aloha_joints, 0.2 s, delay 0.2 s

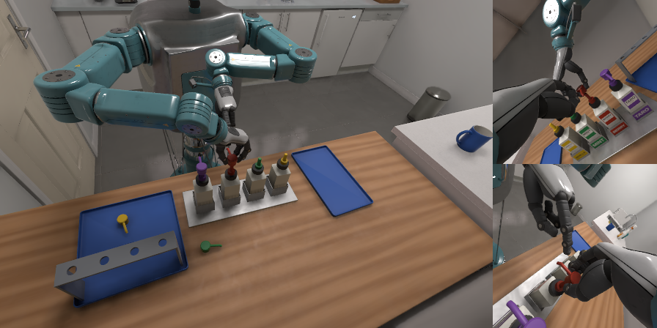R joints 103 42 -92 93 117 -62 -39, 498 -122 215, 0 -1 -100, 10 100 -1, 18, tips 15 29 124, 24 59 125, 6 64 125. L joints 95 3 -92 127 28 -107 100, 400 -74 221, 40 -9 -91, -89 22 -41, 0, tips 33 -78 95, 29 -110 122, 5 -40 64. Torso joints 315. Base. Camera 869 -388 710, -50 44 -75, 57 81 10
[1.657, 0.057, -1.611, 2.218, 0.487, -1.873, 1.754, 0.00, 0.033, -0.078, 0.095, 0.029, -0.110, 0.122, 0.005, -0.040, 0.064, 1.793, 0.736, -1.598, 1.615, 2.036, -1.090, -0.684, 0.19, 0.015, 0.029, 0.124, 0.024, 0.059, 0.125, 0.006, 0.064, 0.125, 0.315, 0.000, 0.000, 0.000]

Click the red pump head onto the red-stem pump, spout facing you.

[1.630, -0.016, -1.700, 2.067, 0.353, -1.847, 1.789, 0.00, 0.032, -0.079, 0.095, 0.029, -0.110, 0.121, 0.005, -0.040, 0.064, 1.768, 0.740, -1.602, 1.622, 2.020, -1.070, -0.692, 0.03, 0.016, 0.043, 0.120, 0.023, 0.053, 0.123, 0.006, 0.057, 0.122, 0.315, 0.000, 0.000, 0.000]
